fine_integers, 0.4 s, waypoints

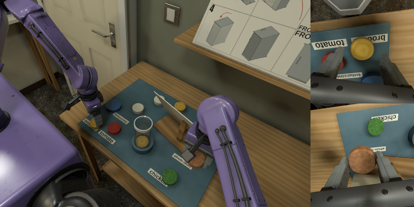R 379 -321 174, 1 -1 -100, -11 99 -1, 54. L 316 109 68, 1 0 -100, 26 97 0, 75. Base. Camera 75 -360 682, 56 39 -73, 63 -77 7
37874,-32136,17427,-1761,31303,-102,5415,31588,10875,6811,4134,31091,46,7490,0,0,0

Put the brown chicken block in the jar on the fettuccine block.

37508,-17256,19789,-1118,31402,-72,5299,31668,10875,6831,4136,31084,47,7490,-14,0,0
